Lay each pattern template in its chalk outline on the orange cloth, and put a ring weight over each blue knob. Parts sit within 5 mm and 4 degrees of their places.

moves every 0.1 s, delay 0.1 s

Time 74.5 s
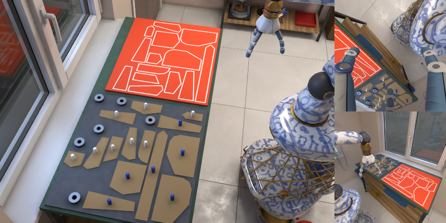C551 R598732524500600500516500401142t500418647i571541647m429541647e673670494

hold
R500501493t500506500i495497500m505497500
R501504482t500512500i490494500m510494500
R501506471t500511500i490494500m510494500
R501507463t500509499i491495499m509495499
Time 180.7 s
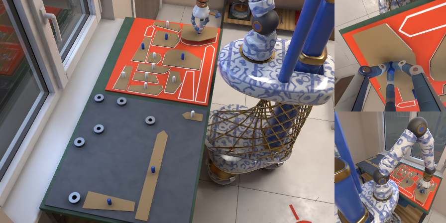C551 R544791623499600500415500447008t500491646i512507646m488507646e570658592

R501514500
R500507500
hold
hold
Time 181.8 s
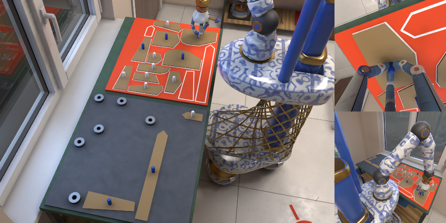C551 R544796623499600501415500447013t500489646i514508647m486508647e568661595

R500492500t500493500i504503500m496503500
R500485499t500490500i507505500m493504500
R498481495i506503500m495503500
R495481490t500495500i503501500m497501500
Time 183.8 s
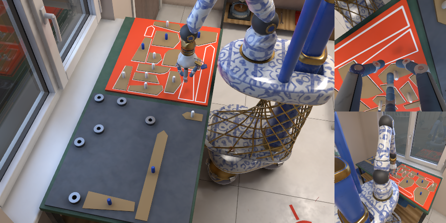C551 R523786530500600501406501466030t500477646i520511646m480511647e562653540

R506500435499504501500
R508500436499504500500
R509500441499504500500
R510500448499503500500
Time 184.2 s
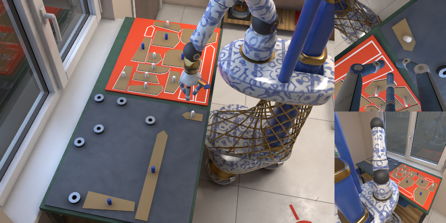C551 R526786499500600501404500472030t500477646i520511646m480511647e566657521

R508500462499502500500
R505500476
R503500488499501500500
hold
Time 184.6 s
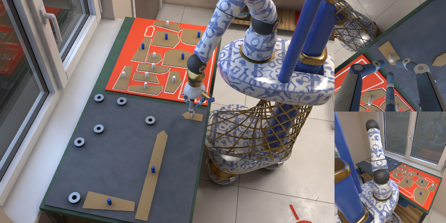C551 R529786488500600500403500474030t500477646i520511646m480511647e568659516

hold
hold
R500500500
R500501500t500502500i498499500m503498500
R500509500t500504500i496498500m505497500
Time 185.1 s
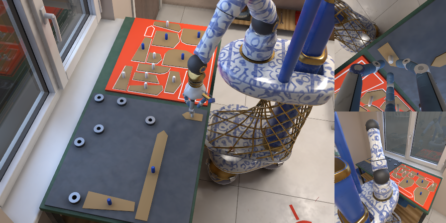C551 R529786487500600500403500475030t500477646i520511646m480511647e568659516

R500518500i496498500
R499520500t500504501i496498500m505497500
R500516500t500504501i496498500m505497500
R500511500t500505500i496498500m505497500
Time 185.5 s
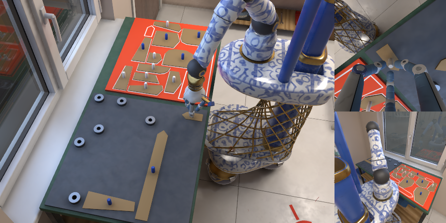C551 R529793487500600500403500474019t500482647i516509647m486508647e564663513

R500507500t500506500i496498500m505497500
Rt500506500i496498500m505497500
Rt500503498i496498498m505497497
Rt500508495i489493493m512493492
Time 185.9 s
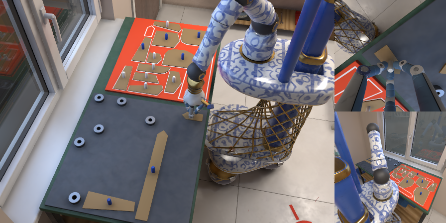C551 R529796487500600500403500475012t500486648i513508647m489506648e563664512

Rt500514491i482489487m519489486
R500498500t500516491i480489487m520489486
R500490500
R500480501
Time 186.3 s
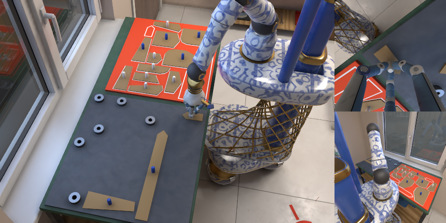C551 R529795487500600500403500474009t500487646i512507646m491505646e564663513

R499473505500501500500
R496472511500503500500
R491479524500508500500
R487488538501512500500
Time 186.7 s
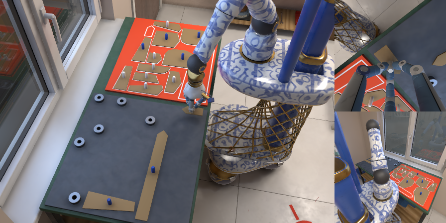C551 R528786489500600499403499476009t500487646i512507646m491505646e568658517

R482495550501515500500
R479498559500518500500
R478500564500519499500
R477500565501519500500
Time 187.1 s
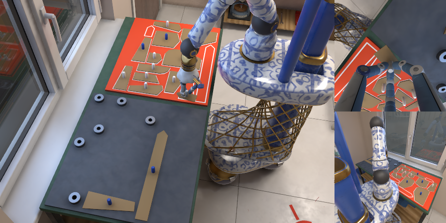C551 R520783513500600499400500501009t500487646i512507646m491505646e565655530

R477500564501519500500
R478500564501520500500
R478500565500520500500
R478500564500519500500e483507520
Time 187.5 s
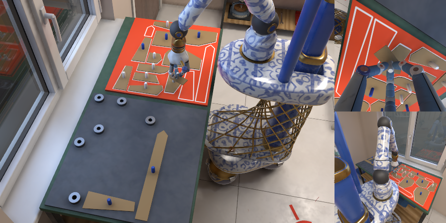C551 R511783537500600500403500526009t500487646i512507646m491505646e560655537

R478500564501519501500
R477500564501519501500
R478500563501519500500
R478500564501520500500
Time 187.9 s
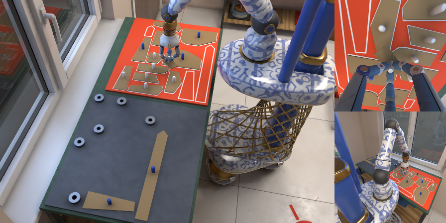C551 R501783567500600499416500555009t500487646i512507646m491505646e550661549

R477500564501520500500
R477500564501519501500
R477500564500519501500
R478500564500519501500
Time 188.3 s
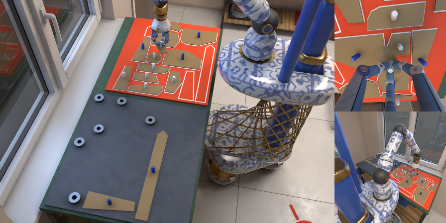C551 R491782595501600500436500577009t500487646i512507646m491505646e541670561

R478501563501519501500
R478500563501519501500
R479500558501517501500
R482500551500515501500
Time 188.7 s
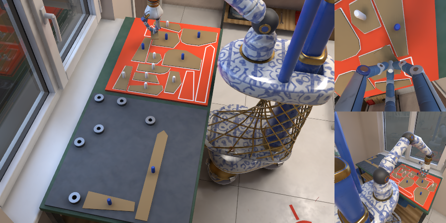C551 R482782622500600500460500591009t500487646i512507646m491505646e534684575

R486500537500512501500
R491500524501508501500
R495500512
hold
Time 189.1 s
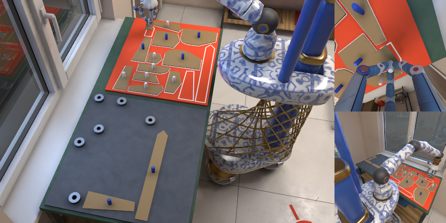C551 R477782636500600500474500597009t500487646i512507646m491505646e532693583

hold
hold
R501510500500503500500
R502521500501505500500
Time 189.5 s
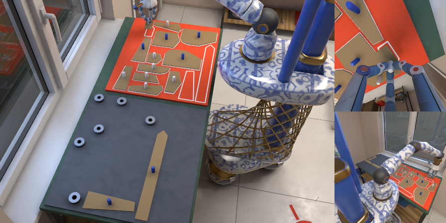C551 R477783636500600500474500597009t500487646i512507646m491505646e532694584

R501525500
R500522499
R501517500
R501510500
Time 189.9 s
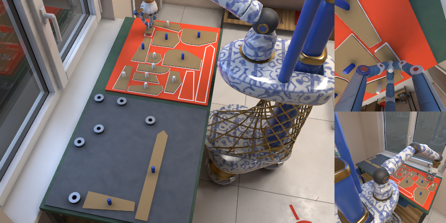C551 R477793636500600501478499598009t500487646i512507646m491505646e530698584

R501505500
hold
R500500500
hold
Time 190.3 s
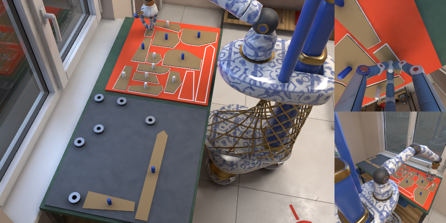C551 R477795636500600501478499598009t500487646i512507646m491505646e530699584

Rt500511494i485491491m515492491
R500500500t500504498i495497497m505497497
R500501500t500499500i501500500m499500500
Rt500499500i501501500m499501500
Rt500498500i501501500m499501500
Rt500498500i501501500m498501500
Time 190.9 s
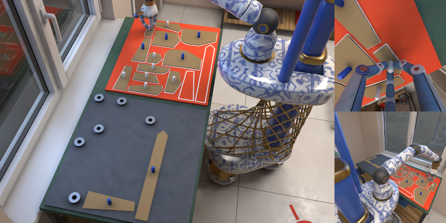C551 R477795636500600501478499598013t500485646i514508646m489506647e530699584

R500499500t500494500i505503500m494504500
R500492500t500493500i507504500m491505500
R500486499i505503500m493504500
R500482495i502501500
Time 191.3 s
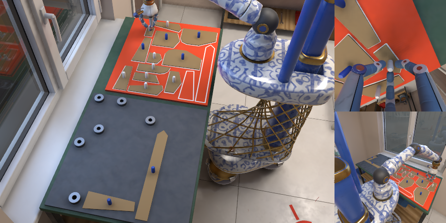C551 R477793636500600501478499598026t500479646i519511646m483510647e530698584

R499482488
R499486474e499483478
R500492460
R500496445
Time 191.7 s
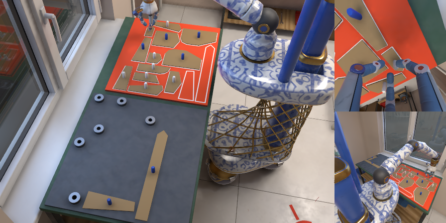C551 R477787626499600501478499598029t500478646i520511646m480511647e531689575

R500498435
R500499430
R500499429
R500499431499500499500
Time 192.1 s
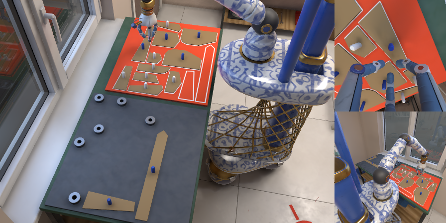C551 R477786598499600501478499598029t500477646i520511646m480511647e533680558

R500499431
R500500430
R500500431
R500500430e510497460
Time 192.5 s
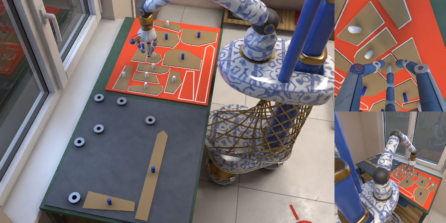C551 R477786571500600501478499598029t500477646i520511646m480511647e536677545

R500499433
R500499437
R499499444
R500499459
